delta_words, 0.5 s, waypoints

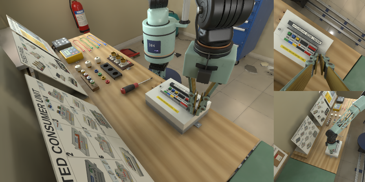R 176 443 364, 0 100 0, 89 0 -46, 7. Base. Camera 534, -7 67 73, 100 10 0

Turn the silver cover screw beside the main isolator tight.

R away 1 cw 10 open 15 B500500500
